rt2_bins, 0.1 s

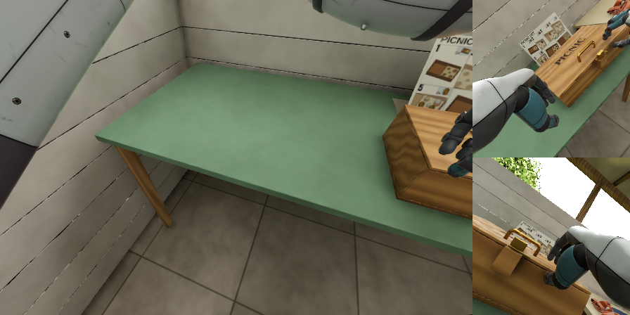R 611 -636 139, 76 -5 -64, 64 -4 76, 32, tips 21 31 153, 30 84 155, 6 84 154. L 568 -265 217, 0 0 -100, -93 38 0, 30, tips 21 -32 153, 30 -83 155, 6 -83 154. Base. Camera 252 24 441, 66 21 -72, 30 -95 0

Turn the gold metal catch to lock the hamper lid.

0 127 128 128 128 128 128 187 128 128 128 128 128 128 128 128 128 128 128 128 128 128 128 189 128 128 128 128 128 128 128 128 128 128 128 128
